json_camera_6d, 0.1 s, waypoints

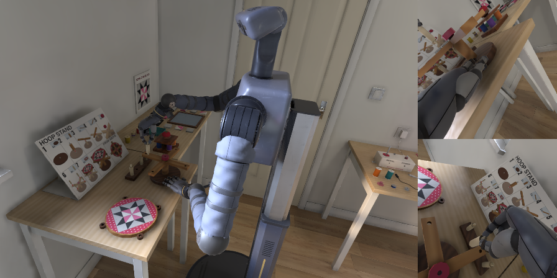R -296 11 1184, -9 87 48, -92 11 -37, 0, tips 15 37 124, 16 57 125, 6 45 64, -10 42 58, -22 41 52. L -144 278 1198, -27 69 67, 51 69 -51, 30, tips 56 -104 74, 27 -144 96, 4 -154 102, -18 -145 97, -40 -124 84. Base. Camera 1650, 8 -88 -48
{"right": {"position": [-0.296, 0.011, 1.184], "rotation": [0.378, 0.475, -0.795, -0.921, 0.106, -0.374], "gripper": 0.000, "thumb": [0.015, 0.037, 0.124], "index": [0.016, 0.057, 0.125], "middle": [0.006, 0.045, 0.064], "ring": [-0.010, 0.042, 0.058], "little": [-0.022, 0.041, 0.052]}, "left": {"position": [-0.144, 0.278, 1.198], "rotation": [0.816, -0.209, 0.538, 0.513, 0.692, -0.508], "gripper": 0.030, "thumb": [0.056, -0.104, 0.074], "index": [0.027, -0.144, 0.096], "middle": [0.004, -0.154, 0.102], "ring": [-0.018, -0.145, 0.097], "little": [-0.040, -0.124, 0.084]}, "base": [0.000, 0.000, 0.000]}

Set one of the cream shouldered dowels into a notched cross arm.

{"right": {"position": [-0.213, 0.011, 1.163], "rotation": [0.633, 0.414, -0.654, -0.770, 0.245, -0.590], "gripper": 0.001, "thumb": [0.016, 0.044, 0.122], "index": [0.017, 0.050, 0.123], "middle": [0.006, 0.045, 0.064], "ring": [-0.011, 0.042, 0.058], "little": [-0.021, 0.040, 0.053]}, "left": {"position": [-0.145, 0.288, 1.199], "rotation": [0.811, -0.215, 0.544, 0.534, 0.653, -0.537], "gripper": 0.015, "thumb": [0.056, -0.104, 0.074], "index": [0.026, -0.143, 0.097], "middle": [0.002, -0.136, 0.117], "ring": [-0.018, -0.145, 0.097], "little": [-0.040, -0.125, 0.084]}, "base": [0.000, 0.000, 0.001]}
